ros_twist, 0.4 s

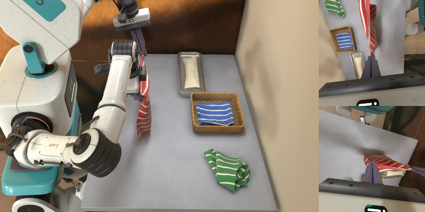R 365 -28 237, 11 36 -93, 8 93 37, 2. L 400 193 264, 23 -3 -97, -97 10 -24, 2. Base. Camera 357 -829 938, 8 72 -68, 99 -10 0

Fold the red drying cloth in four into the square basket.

right_twist: {linear: {x: 0.077, y: -0.008, z: -0.038}, angular: {x: 0.00, y: 0.01, z: 0.00}}
right_gripper: {position: 0.001}
left_twist: {linear: {x: 0.078, y: -0.008, z: -0.037}, angular: {x: 0.00, y: 0.00, z: 0.00}}
left_gripper: {position: 0.000}
cmd_vel: {linear: {x: 0.000, y: 0.000}, angular: {z: 0.000}}
